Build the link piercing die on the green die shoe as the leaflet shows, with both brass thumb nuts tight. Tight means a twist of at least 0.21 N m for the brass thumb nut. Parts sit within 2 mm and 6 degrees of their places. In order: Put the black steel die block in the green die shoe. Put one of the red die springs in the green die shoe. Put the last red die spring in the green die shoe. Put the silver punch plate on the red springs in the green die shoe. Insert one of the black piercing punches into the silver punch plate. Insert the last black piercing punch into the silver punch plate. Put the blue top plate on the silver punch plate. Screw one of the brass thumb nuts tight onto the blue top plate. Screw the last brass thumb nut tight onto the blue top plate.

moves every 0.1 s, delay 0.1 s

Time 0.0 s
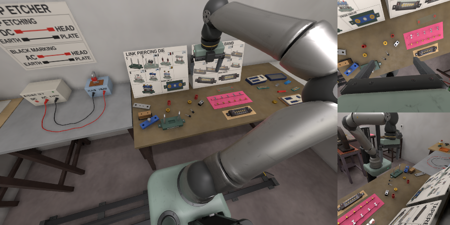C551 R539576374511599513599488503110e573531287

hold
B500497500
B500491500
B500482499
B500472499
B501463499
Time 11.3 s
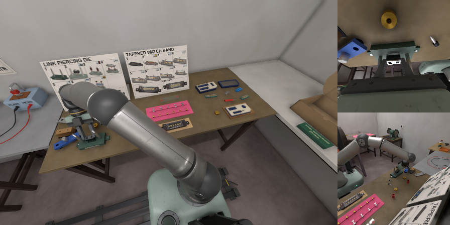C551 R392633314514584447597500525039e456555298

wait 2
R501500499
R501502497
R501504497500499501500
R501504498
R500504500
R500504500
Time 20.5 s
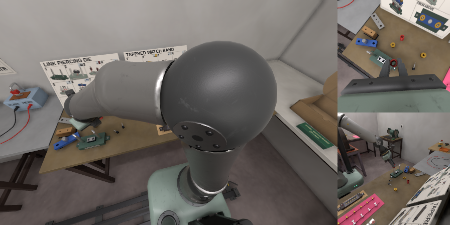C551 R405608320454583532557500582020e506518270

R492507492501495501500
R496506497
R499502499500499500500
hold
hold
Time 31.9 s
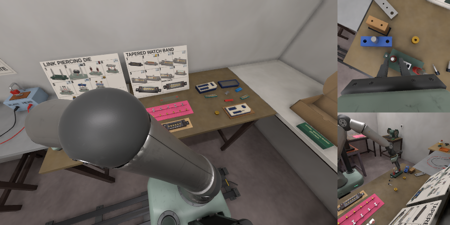C551 R385625308469590531571500571029e480527268

R494465509500493502500
R482476521500488503500
R472490530500484504500
R467503537501482505500
R466509538502482506500e483518542
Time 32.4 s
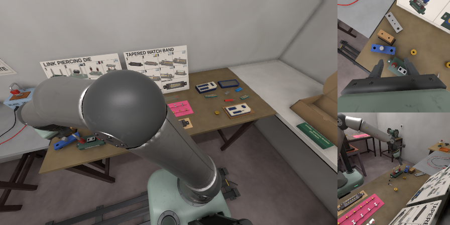C551 R376614318459588524555503584058e479529279

R466512536503484506500e487522552
R467514535503485506500e492528563
R466516534503485506500e494536569
R464518533503485507500e494547571
R466519528503488507500e493552560
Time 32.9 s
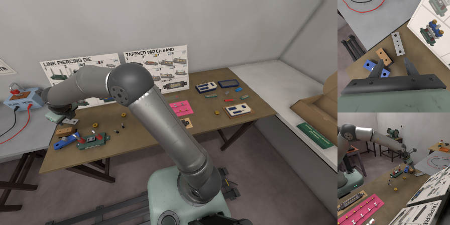C551 R358621337445582514527502596058e473547313

R469520524503492506500e491553547
R476519515502495504500e489542529
R484517508e490527513
R492511501
hold
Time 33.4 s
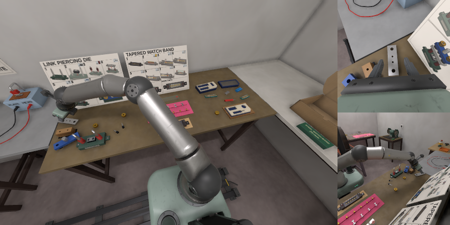C551 R345630346438578510516500599058e468566327

hold
hold
hold
hold
R496508498e496508502
R493517497e492516505
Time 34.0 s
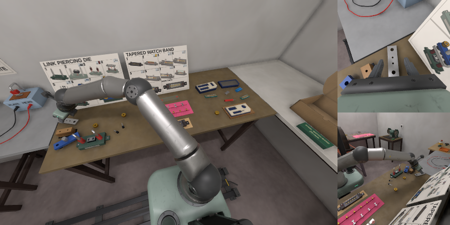C551 R343633346438578510516500599058e468567327

R492520498
R493517500
R494515500
R496512501
R498505500
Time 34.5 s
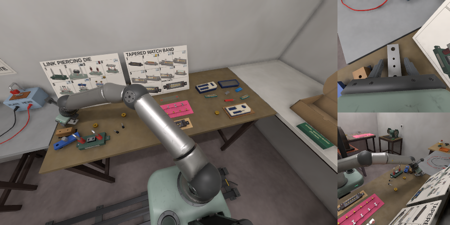C551 R340641346438578510516500599058e464574328

hold
hold
R500500500500500500460
R500500500500500500460
R500500500500500500460
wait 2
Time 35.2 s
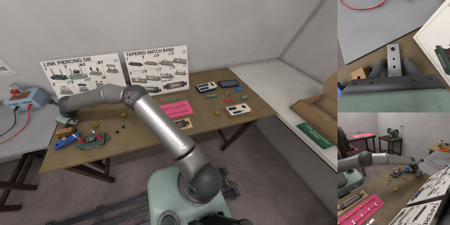C551 R340642346438578510516500599035e464574328

R500500500500500500465
R500499500
R503492500
R506483499
R507478499
R506481499
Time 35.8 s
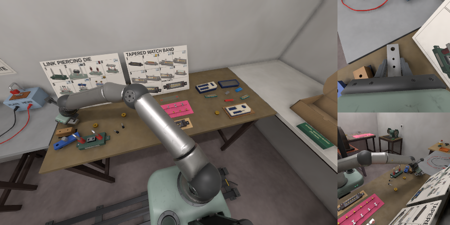C551 R342637345438578510516500599036e466570328

R504489500
R501495500
hold
hold
R505488496500499500500
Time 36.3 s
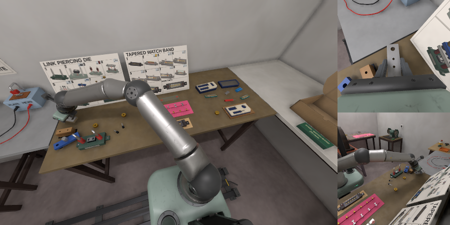C551 R343634345438578510516500599036e467569328

R511477491500498500500
R522471483500495500500
R531473476500493499500e532476508
R536474472500492499500e537478510
R538476469500491499500e538481510
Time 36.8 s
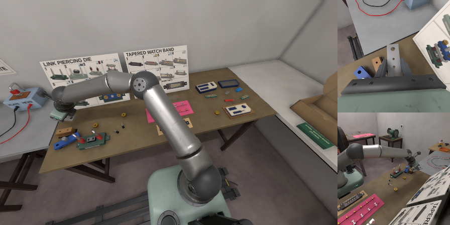C551 R354622337438578505508500600036e481557330

R539479468499491499500e539487512
R540480468499491500500e539490512
R540482467500490500500e538492511
R540483466500490500500e536497512
R540486467499490500500e535504515
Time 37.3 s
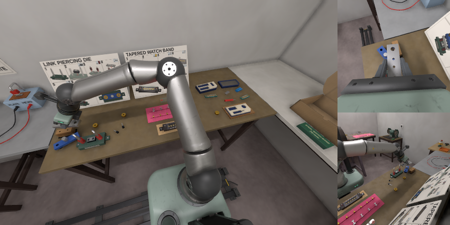C551 R376611319438579495491499600036e502551335

R540488468499490501500e534503512
R536494470499491501500e529503509
R529501473500493501500e520511512
R516509483500496500500
R505512492499498500500
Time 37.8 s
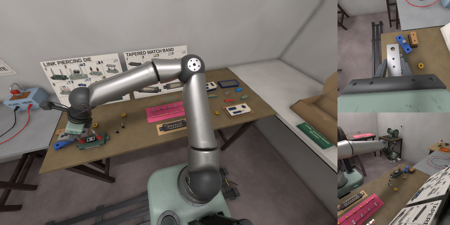C551 R394608303439578485476499597036e515554341

R500508497
R500502500
hold
hold
hold
R498501511
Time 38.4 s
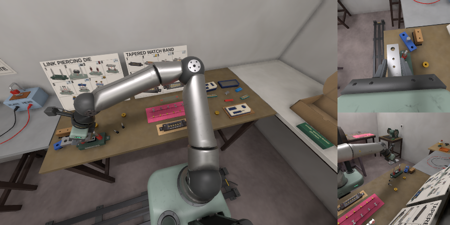C551 R394611302439578484475500597036e515555341

R495503521500499501500
R494504526
R495504523e500517511
R497506514e499513508
R499509505
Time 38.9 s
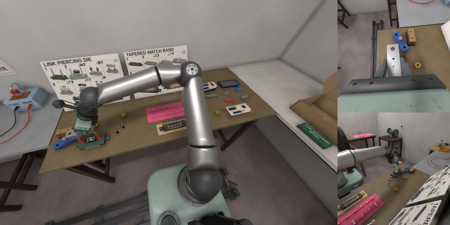C551 R392614313439577483474500597036e515563346

R500511500
R500513500
R500513500
R501513500
R501515500
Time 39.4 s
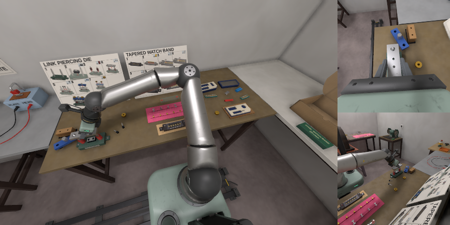C551 R392622313439577484474500597036e514564347

R500516500
R500515500
R501511500
R501506500
hold
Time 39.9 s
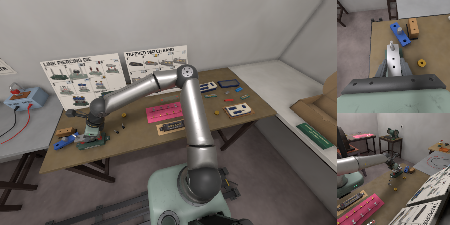C551 R392629313439577483474500597036e513566348

hold
R500501500500500500514
R500501500500500500508
hold
hold
R502494500
